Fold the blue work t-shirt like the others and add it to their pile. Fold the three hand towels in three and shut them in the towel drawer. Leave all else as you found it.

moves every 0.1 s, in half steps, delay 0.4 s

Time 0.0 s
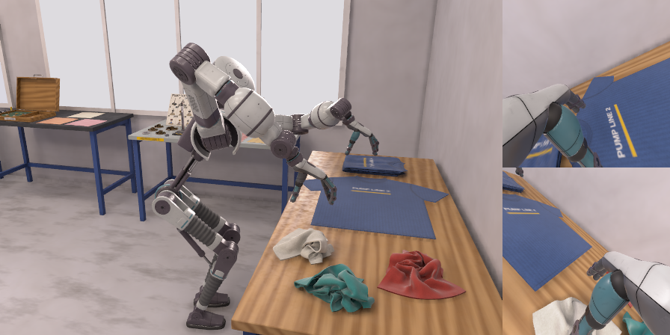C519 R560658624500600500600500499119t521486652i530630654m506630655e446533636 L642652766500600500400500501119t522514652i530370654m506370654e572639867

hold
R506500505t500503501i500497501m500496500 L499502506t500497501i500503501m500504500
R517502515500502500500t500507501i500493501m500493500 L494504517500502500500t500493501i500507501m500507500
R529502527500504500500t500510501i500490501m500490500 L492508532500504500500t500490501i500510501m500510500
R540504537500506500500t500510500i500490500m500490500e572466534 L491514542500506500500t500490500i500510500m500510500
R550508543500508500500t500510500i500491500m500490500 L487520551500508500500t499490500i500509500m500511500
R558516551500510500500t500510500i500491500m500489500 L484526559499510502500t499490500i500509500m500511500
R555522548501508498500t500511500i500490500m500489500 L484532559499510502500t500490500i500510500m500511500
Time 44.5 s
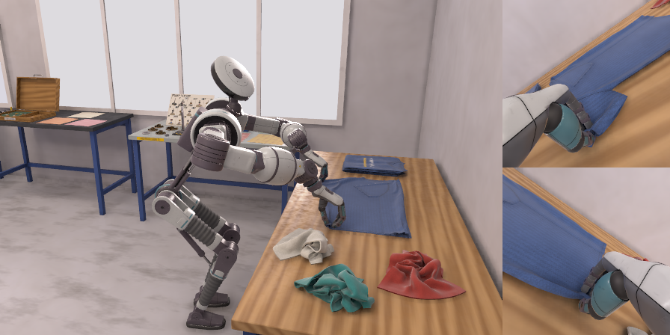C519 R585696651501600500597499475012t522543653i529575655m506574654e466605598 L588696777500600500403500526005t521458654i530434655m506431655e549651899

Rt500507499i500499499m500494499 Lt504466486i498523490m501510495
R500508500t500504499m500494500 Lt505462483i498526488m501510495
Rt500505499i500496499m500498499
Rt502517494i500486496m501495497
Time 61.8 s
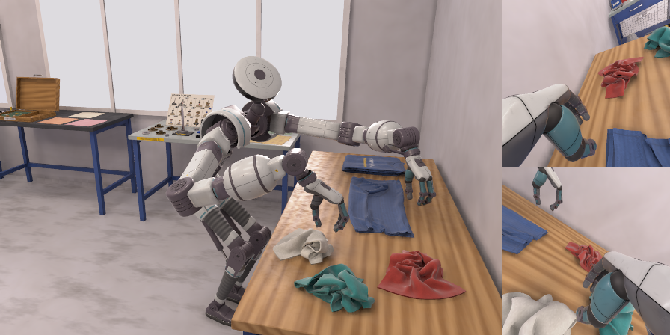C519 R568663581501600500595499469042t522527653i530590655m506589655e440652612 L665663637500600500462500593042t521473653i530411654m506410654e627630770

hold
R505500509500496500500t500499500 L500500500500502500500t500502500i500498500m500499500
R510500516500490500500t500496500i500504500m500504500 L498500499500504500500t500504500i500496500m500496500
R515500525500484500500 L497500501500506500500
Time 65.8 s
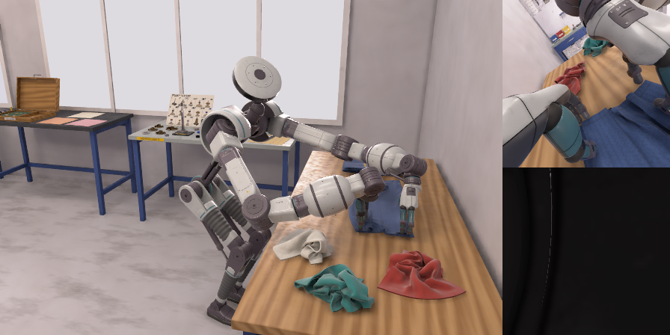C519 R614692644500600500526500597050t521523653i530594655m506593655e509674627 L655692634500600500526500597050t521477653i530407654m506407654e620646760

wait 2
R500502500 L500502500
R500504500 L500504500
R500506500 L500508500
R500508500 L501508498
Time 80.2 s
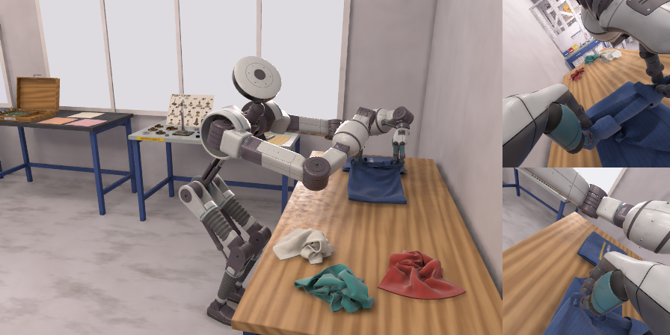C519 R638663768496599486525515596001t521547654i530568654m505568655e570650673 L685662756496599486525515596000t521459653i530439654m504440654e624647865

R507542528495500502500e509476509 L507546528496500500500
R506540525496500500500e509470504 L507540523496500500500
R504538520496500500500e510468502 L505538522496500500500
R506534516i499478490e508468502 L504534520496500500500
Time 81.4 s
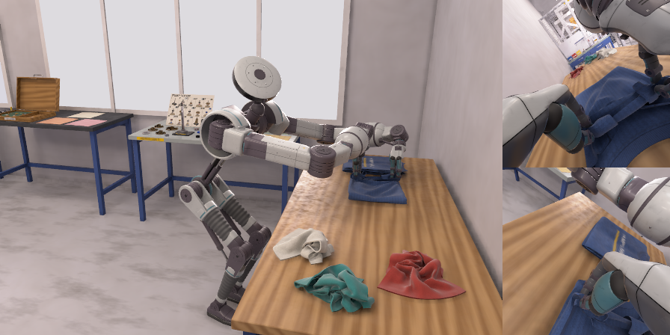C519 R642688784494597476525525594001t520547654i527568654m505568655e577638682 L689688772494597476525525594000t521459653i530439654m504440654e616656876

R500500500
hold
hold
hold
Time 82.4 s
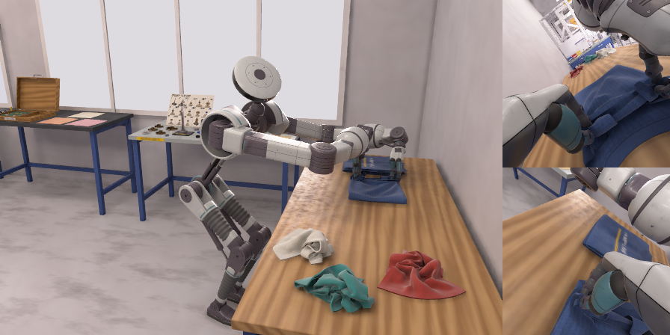C519 R642690784494597475525526593001t520547654i527568654m506568655e577636682 L690689773494597475525526593000t521459653i530439654m504440654e615657876

Rt500493500i500507500 Lt500506500i500494499m501494499
Ri500502500 Lt500501500
Rt500501500 Lt500499500
Rt500501500
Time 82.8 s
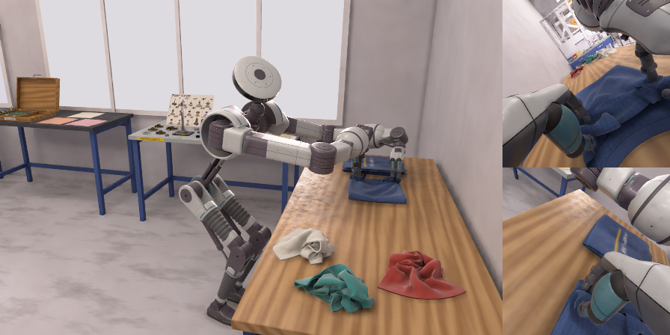C519 R642690784494597475525526593043t522525653i530590654m506588654e577636682 L690689773494596475525526593045t522475654i530410655m505409655e615657876

hold
R501498503 L499500502
R500498504502500501500 L500500504502500501500
R502500505 L502500505
R502500505 L502498505503500499500
R502500505503500499500 L500498504
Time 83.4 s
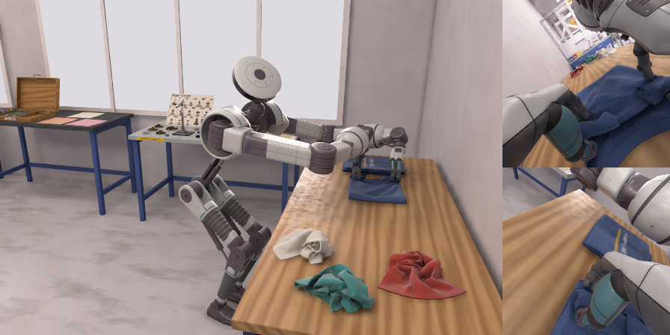C519 R642690784494597475525526593051t522522653i530593654m506594654e577635682 L690689773494597475525526593050t522477653i530407655m506407655e615657876

R500498504 L500498504
R500500504e502490501 L502500505
R501500507e501480498 L502500505503500499500
R502498505503500499500e503480499 L501500507
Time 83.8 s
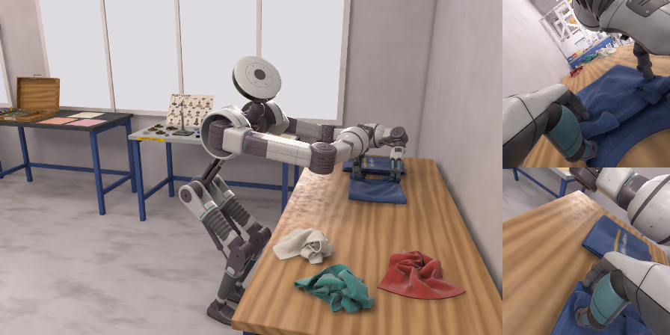C519 R643689786493597476525525594051t522523653i530593654m506594654e578636683 L690689774494597476525525594050t522477653i530407655m506407655e615656876

R500498504e500482496 L502500505
R500500504e502490501 L502500505
R502500505e501498503 L500500504
R503500504502500501500
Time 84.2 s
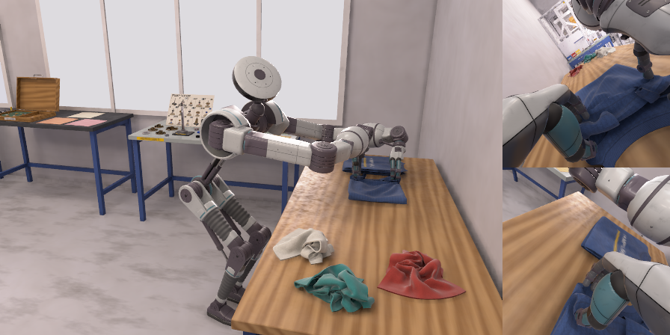C519 R643689787494597477525524594051t522523653i530593654m506594654e578633683 L690689775494597477525524594050t522477653i530407655m506407655e615656877

hold
hold
hold
R501490503503500499500 L503490504504500500500
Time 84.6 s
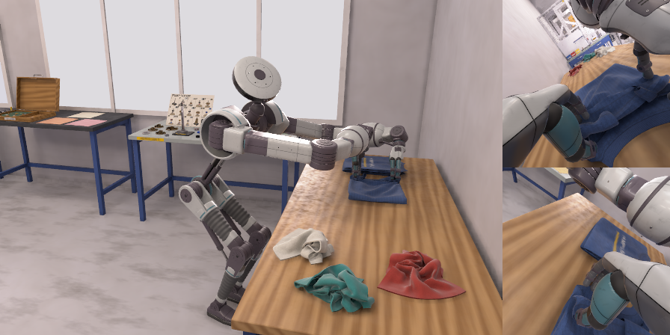C519 R643689788494597478525523594051t522523653i530593654m506594654e578632683 L690689776494597477525523594050t522477653i530407655m506407655e615656877

R501480507505502498500 L503478508507500499500
R501470512508504497500 L502468510510500498500
R501464512509506495500 L501462512511500496500
R501462507509512495500e494480484 L503462508510496498500e511472501
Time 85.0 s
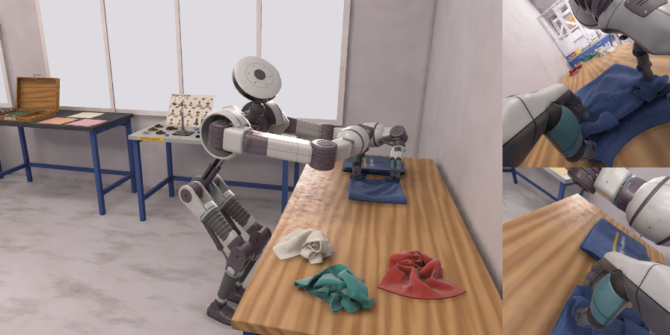C519 R643689788494598479525522594051t522523653i530593654m506594654e578632683 L690689776494597478525523594050t522477653i530407655m506407655e615655877

R501466503508520497500e493464477 L502466505510494498500
R498472499506526496500e493464477 L501470503509492500500
R498474499506528496500e491472476 L501474503507492499500
R497478501506530496500 L502476501504492500500
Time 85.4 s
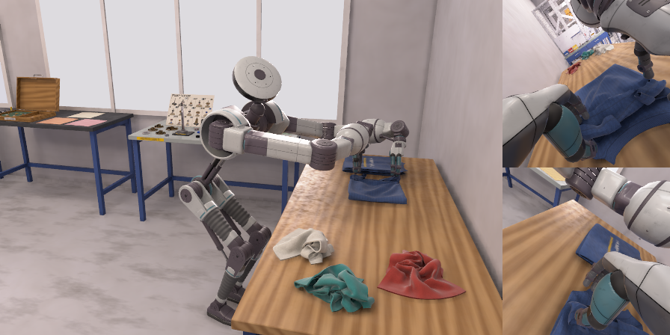C519 R644682791496599485529516594051t522523653i530593654m506594654e578630681 L691682779496599485525516596050t522477653i530407655m506407655e617651877

R498478499504530495500 L502478501504490500500
R497480496504530497500 L502480501504490500500
R495480497504530497500 L502480501505490498500
R495482497504530495500 L503484499505490498500
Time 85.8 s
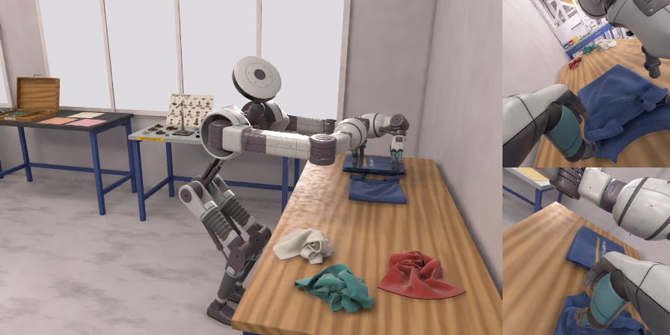C519 R644676791496599490548510587051t522523653i530593654m506594654e576623676 L691675780498600491520510598050t522477653i530407655m506407655e617647878

R495486496504530495500e494478489 L501486498504492500500
R496488494504530497500e495478491 L501488498504492500500
R495488496504530497500e495482491 L503490499505490498500
R494492495504526497500 L503492499505490498500
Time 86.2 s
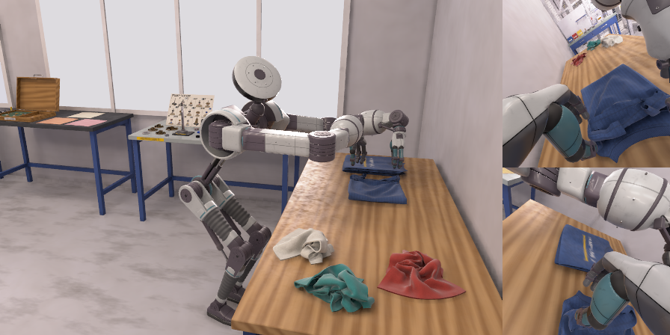C519 R643671791497600494567507574051t522523653i530593654m506594654e574619673 L692671780499600494512506599050t522477653i530407655m506407655e618645879

R494496495502522496500 L503494499503492499500
R496498494502520496500 L503496499503494499500
R497498496501516498500 L502500501503496499500
R497500496501512498500
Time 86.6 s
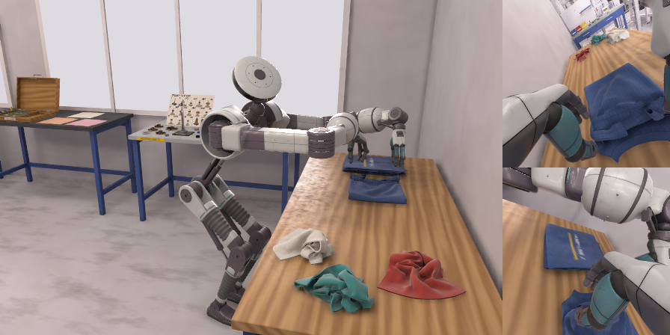C519 R642668790498600498582503557051t522523653i530593654m506594654e573615671 L692669780500600498505502600050t522477653i530407655m506407655e618643879

R497500496501508498500 L500500500502498501500
hold
hold
hold
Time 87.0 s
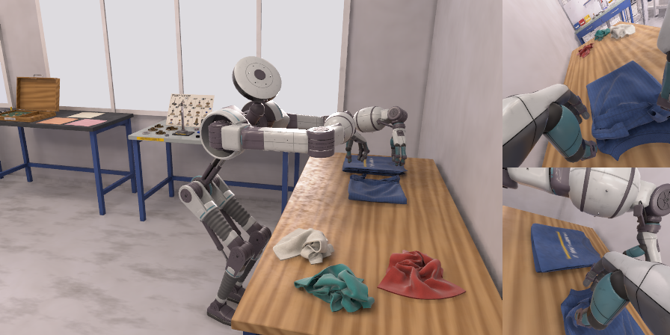C519 R641668789500600500589500545051t522523653i530593654m506594654e573614670 L693668780500600500501500600050t522477653i530407655m506407655e618643879

hold
hold
R498500499 L499500497 B500501499
R497500496 B499503499
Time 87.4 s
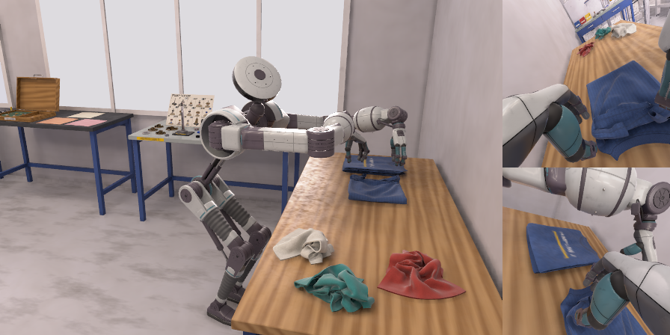C519 R641668789500600500590500543051t522523653i530593654m506594654e573615670 L693668780500600501500499600050t522477653i530407655m506407655e618643879

R498500495 L497500496500498500500 B499505498
R497500496 L496500498 B499506498
R496500494500498500500 L497500496 B498508497
R493500490 L496500494 B498509496
R493500490 L493500492498498499500 B498510495
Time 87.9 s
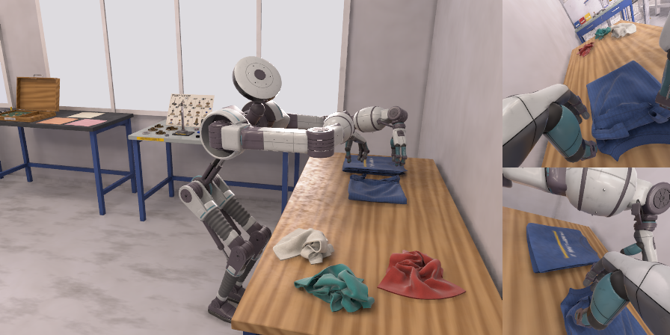C519 R640668788500600500591499542051t522523653i530593654m506594654e573615670 L693668780500600501500499600050t522477653i530407655m506407655e618643879

R492500489500498500500 L493500492 B498511495
R493502488e493494488 L493500492500498500500 B498513495
R493500488499498502500 L493500492 B497514495
R493500488499496502500 L493500492500498500500 B497514494
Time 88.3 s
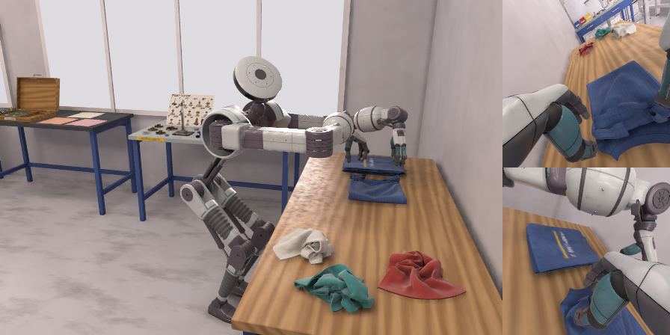C519 R640668788501600500591499542051t522523653i530593654m506594654e572615670 L693668780500600501500499600050t522477653i530407655m506407655e620643881

R491500487 L491500491500496500500 B497515494
R491500482500498500500 L491500487 B497516494
R491500482500498500500 L491500487500498500500 B497516493
R489500486500498500500 L492500489 B497516493
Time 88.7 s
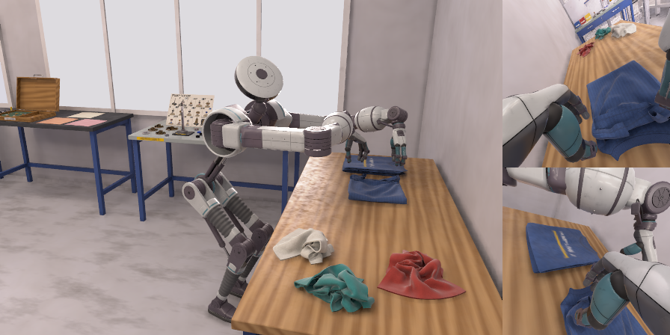C519 R641668789500600500590500543051t522523653i530593654m506594654e569614672 L693668780500600501500499600050t522477653i530407655m506407655e624643885

R490500484500498500500 L490500489500498500500 B497516494
R490500484500496500500 L490500489500496500500 B497516494
R490500484 L490500489e498494504 B497515493
R492500485 L491500491500498500500 B497515493
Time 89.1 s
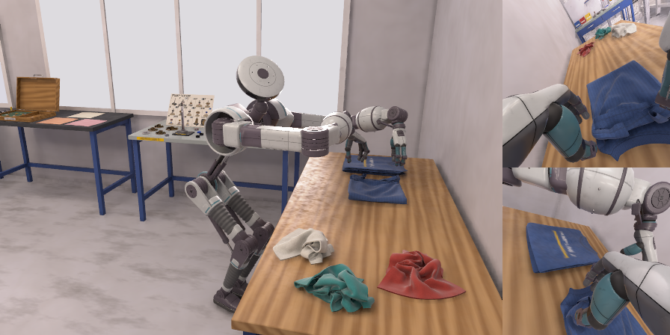C519 R641668788500600500591500542051t522523653i530593654m506594654e567615673 L693668780500600501500499600050t522477653i530407655m506407655e628644889

R492500485500498500500 L491500491500498500500 B497515494
R491502487 L491502491 B497514495
R492502489499498502500 L493500490500498500500 B497513495
R493500488501498503500 L495500491 B498512495
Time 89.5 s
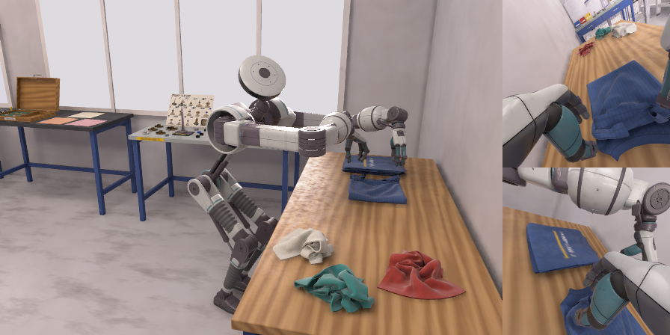C519 R641668788501600500591499542051t522523653i530593654m506594654e565615674 L693668780500600501500499600050t522477653i530407655m506407655e632643892

R493498488502498501500 L494500493500498500500 B498510495
R494500489500498500500e493494492 L494500493 B498509496
R495500491 L494498493500498500500 B498508497
R495500496500498500500 L495498496 B499507497
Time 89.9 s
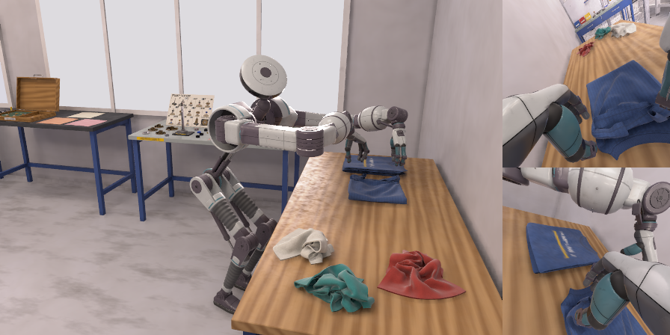C519 R641668789500600500591500542051t522523653i530593654m506594654e562616676 L693668780500600501500499600050t522477653i530407655m506407655e636643895

R497500496 L497500496 B499505498
R498500495 L497502496 B499504498
hold
hold
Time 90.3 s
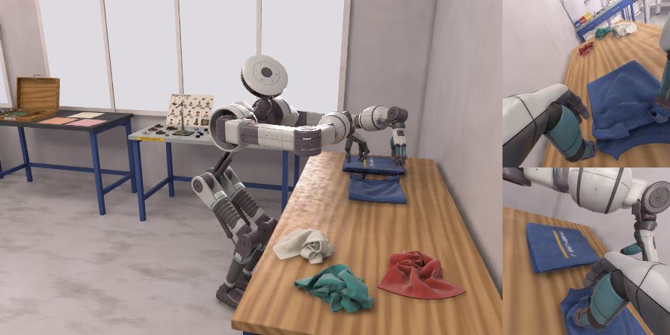C519 R640668789500600500591500542051t522523653i530593654m506594654e560615676 L693668780500600501500499600050t522477653i530407655m506407655e639643897

hold
hold
R498500495500504500500t500501500 L499500493t500499500i500501500m500501500
R496500489500510500500t500502500 L497500488t500498500i500502500
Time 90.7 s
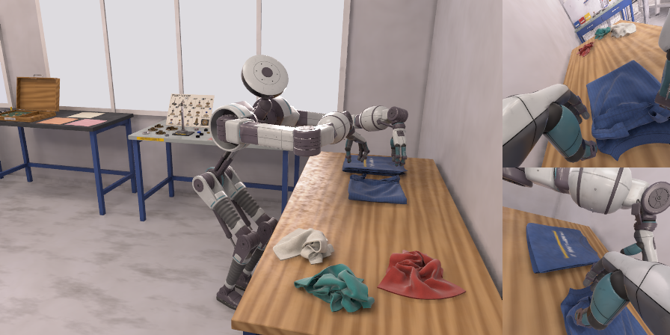C519 R640668788500600500591500542051t522523653i530593654m506594654e560615677 L693668780500600501500499600050t522477653i530407655m506407655e639644897

R495500482500516500500t500508499i500495500m500498500 L496500480500502500500t500493499i500505499m500503499
R496500476500520500500t500501500i500498500 L497500474t500499500i500501500m500501500
R495500469500526500500t500505500i500497500m500498500 L496500467500504500500
R492500465500530500500t500497500i500501500 L494500462
R490500464498530499500e489488490 L493500459500504500500
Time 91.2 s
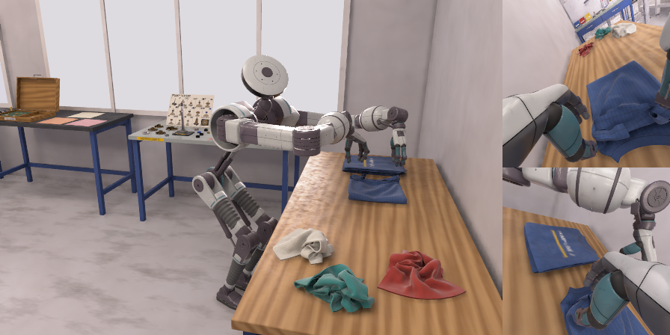C519 R640668787500600500593500538049t522524653i530593654m506594654e559615676 L692668778500600501500499600048t522476653i530408655m506408655e640644895

R490500464498532499500e492486494 L494500460
R492498465499532502500e494490495 L494500460498502499500
R492500465499532502500e493492492 L494500462498504499500
R492500465498532499500 L492500461
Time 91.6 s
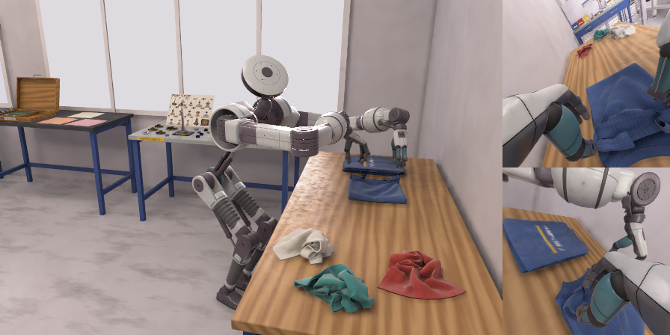C519 R638668780500600501598500518044t522527653i530591654m506591654e556614673 L691668770500600501503499600046t522475653i530409655m506408655e643645888

R492500465498532499500 L492500461500504500500
R492500465497532501500 L492500461
R492502465499530502500 L494500462500504500500
R492502465499530502500e496490498 L494500462
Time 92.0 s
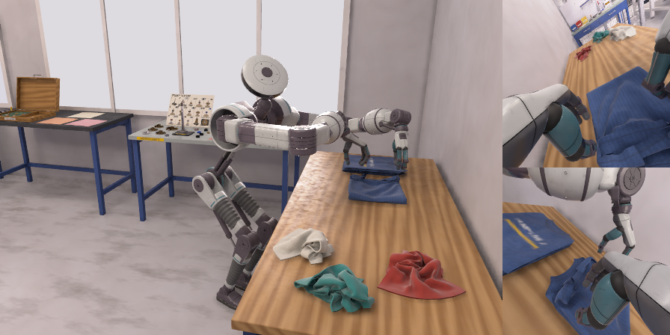C519 R637668773500600501600500496047t522524653i530591654m506591654e554613672 L690668763500600501505499600046t522475653i530409655m506408655e644646883

R493500464497532501500 L493500464498502499500
R494500466497532501500 L493500464498504499500
R493502468499532502500 L492502465500504500500
R494500466500532500500 L491500463500504500500e507496470
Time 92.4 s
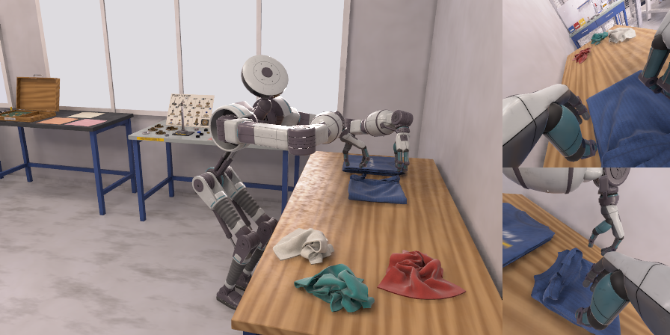C519 R635668765500600501596500473047t522524653i530591654m506591654e553613670 L688668754500600501508499600046t522475653i530409655m506408655e646648875

R492500465498532499500 L490500464
R492502465497532501500e503492504 L490500464500502500500
R494502466499532502500e503494504 L492502465500504500500
R494504466499530502500e499478502 L492504465
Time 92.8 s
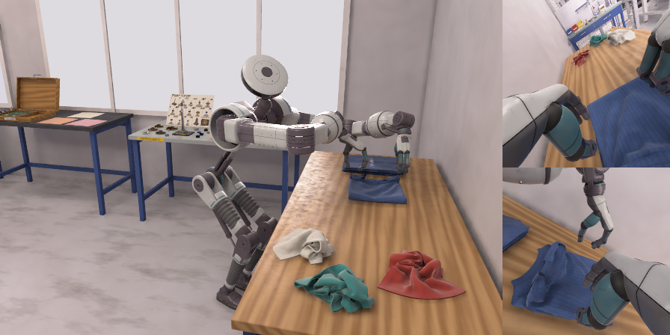C519 R633668757500600501585501447047t522524653i530591654m506591654e552612670 L686668745500600500511500599046t522475653i530409655m506408655e648648867

R495506464499530502500e498462504 L491506463500502500500
R495506463499532502500e496454503 L491506463501502498500
R495510464501532503500e497454505 L490510464503504499500
R497512463500532500500e498458508 L490512464
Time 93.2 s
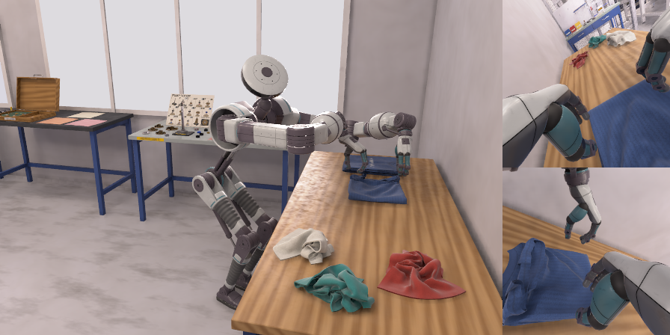C519 R631668750500600501572500430047t522524653i530591654m506591654e552611670 L684668738500600500513500599046t522475653i530409655m506408655e649648862

R497512463500532500500e498460508 L490514464500502500500
R496516465501532503500e501460512 L491518467500502500500
R496520465501532503500e503468512 L491520467501504498500
R496520467500532500500e503484508 L493522468
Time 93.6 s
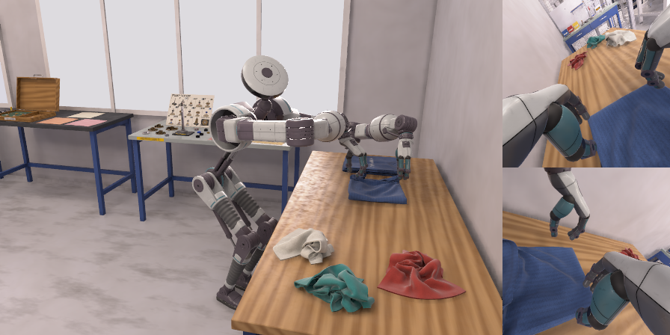C519 R630670741499600502550502414047t522524653i530591654m506591654e551600671 L682670729500600502515498599046t522475653i530409655m506408655e650648852

R496520467500532500500e505488509 L492522470500502500500
R497524470499530502500e507482512 L493524472502502501500
R497528474499528502500e507496508 L492528474
R497534479500522500500e507512503 L494534480501502498500
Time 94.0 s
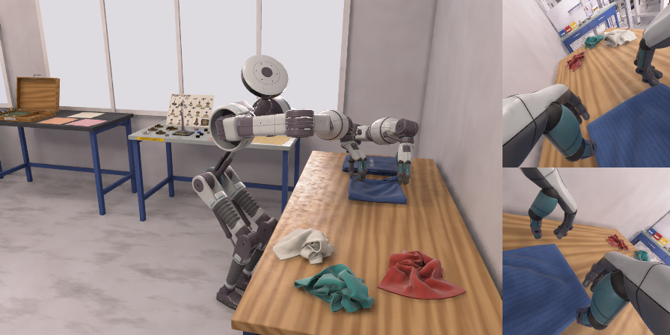C519 R629675733499600503528503404047t522524653i530591654m506591654e551594672 L680674722500600502518498598046t522475653i530409655m506408655e649650846

R497544483500514500500 L496544485
R500544487500508500500 L497542488
R498542490500504500500 L495544491
R497532492500504500500 L499534493
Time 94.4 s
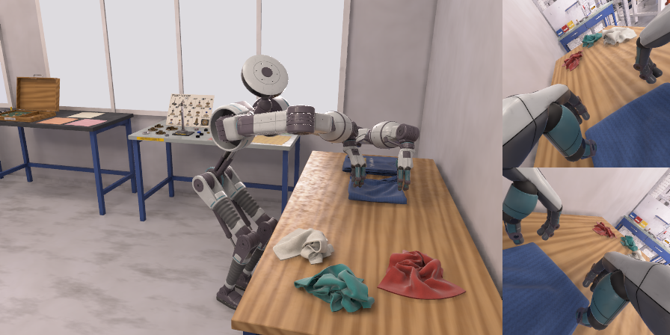C519 R628680727500600503506503400047t522524653i530591654m506591654e552594673 L678680716500600504519497598046t522475653i530409655m506408655e649652841

R498524495 L500522496
L500512500
L500504500
L500500500
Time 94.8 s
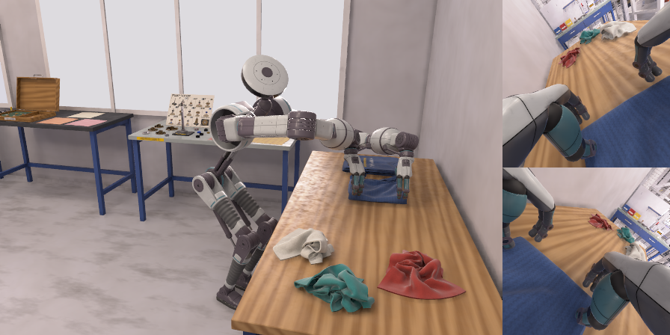C519 R628689724500600504500504400047t522524653i530591654m506591654e553600672 L678689714501600504519496598046t522475653i530409655m506408655e647656840

hold
R500502500
hold
R500504500 L500502500
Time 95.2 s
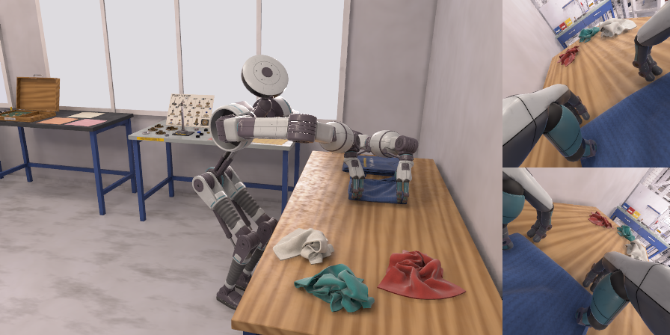C519 R628691724500600504499504400047t522524653i530591654m506591654e553601672 L678692713501600504519496598046t522475653i530409655m506408655e647657840

R500504500 L500506500
R500506500 L500508500
R500506500 L500506500
R500506500 L500506500
R500506500 L500506500
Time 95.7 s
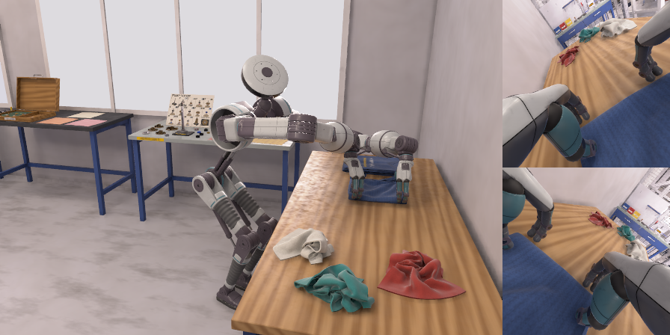C519 R628692724500600504499504400047t522524653i530591654m506591654e553601672 L678692713501600504519496598046t522475653i530409655m506408655e647657840

R500506500 L500506500
R500506500 L500506500
R500506500 L500506500
R500506500 L500506500
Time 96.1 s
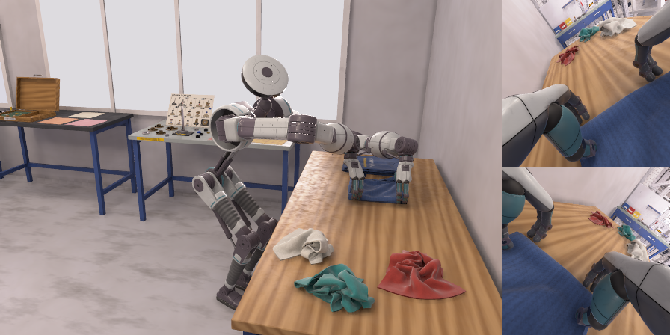C519 R628693724500600504499504400047t522524653i530591654m506591654e553602672 L678693713501600504519496598046t522475653i530409655m506408655e647658840

R500506500 L500506500
Rt500501500
R500504500t499501501
L500506500
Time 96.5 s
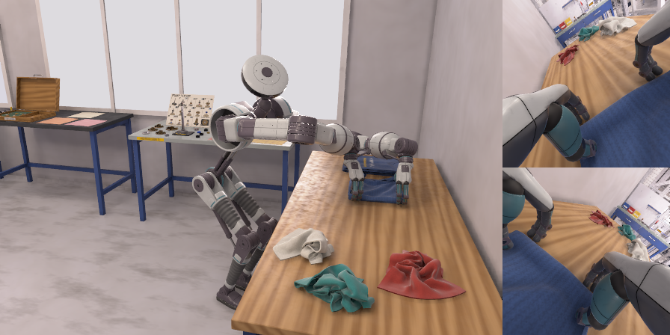C519 R628694724500600504499504400047t522524653i530591654m506591654e554602672 L678694713501600504519496598046t522475653i530409655m506408655e647658840

R500504500 Lt500501500
R500506500
L502506501
Rt500499500 L502508501
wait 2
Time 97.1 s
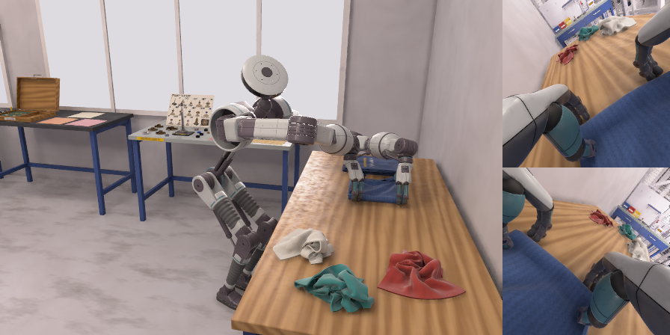C519 R627695724500600504499504400046t521526654i530591654m506591654e554603672 L678695713501600504519496598046t521475653i530409655m506408655e647659840

Lt500501501
Rt499502500i500499500m500499500 Lt500500501i500502500m500502500
Rt500506499i500496500m500496500 Lt500496500i500505500m500505500
Rm500496500 Lt500495500i500505500m500505500
R501508498t500505500i500496500m500496500 Lt500495500i500505500m500505500
Ri500496500m500496500 Lt500495500i500505500m500505500
R501506498t500499500i500496500m500496500 Lt500494500i500505500m500505500
Ri500496500m500496500 Lt500494500i500505500m500505500
Ri500496500m500496500 Lt500498500i500505500m500505500
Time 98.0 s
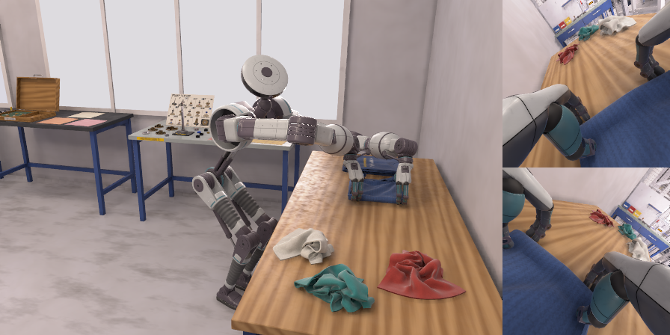C519 R627695724500600504499504400039t522528653i530588654m506588654e554603672 L678695714501600504519496598039t521473653i530414655m506413655e647659840

Ri500496500m500496500 Lt500499499i500506500m500505500
Ri500496500m500496500 Li500506500m500506500
Ri500495500m500496500 L500508500i500506500m500506500
Ri500495500m500496500 L500506500i500507500m500506500
